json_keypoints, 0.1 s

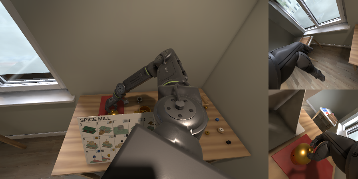R 436 -337 961, 0 0 -100, 64 77 0, 23, tips 13 22 104, 20 57 105, 5 58 105, -8 34 56, -18 33 50. L 463 226 1388, 0 0 -100, -100 0 0, 81, tips 13 10 103, 18 -89 104, 3 -90 105, -11 -90 102, -24 -88 86. Base. Head -59 46. Camera 95 -70 1583, 36 -60 -72, -85 -52 0
{"right": {"points": [436.2, -337.6, 1080.8, 422.2, -354.0, 960.8, 449.9, -320.9, 960.8], "thumb": [12.9, 21.7, 104.4], "index": [19.8, 57.0, 105.3], "middle": [5.4, 57.9, 104.9], "ring": [-8.5, 34.0, 55.7], "little": [-17.9, 32.6, 50.3]}, "left": {"points": [463.3, 225.5, 1507.6, 412.8, 225.6, 1387.7, 513.4, 225.6, 1387.5], "thumb": [12.7, 10.4, 103.3], "index": [17.8, -89.1, 104.2], "middle": [3.3, -89.6, 105.2], "ring": [-10.6, -90.1, 102.1], "little": [-23.7, -87.9, 85.7]}, "base": [0.0, 0.0, 0.000], "head": [-1.022, 0.795]}

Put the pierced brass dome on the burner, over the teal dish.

{"right": {"points": [436.3, -338.1, 1073.1, 425.3, -351.0, 953.1, 447.1, -325.0, 953.1], "thumb": [12.9, 30.7, 102.4], "index": [19.8, 53.0, 104.3], "middle": [5.4, 53.9, 103.9], "ring": [-8.5, 34.0, 53.7], "little": [-17.9, 32.6, 48.3]}, "left": {"points": [463.1, 225.6, 1507.6, 412.7, 225.6, 1387.6, 513.3, 225.7, 1387.5]}, "base": [0.1, 0.1, 0.000]}
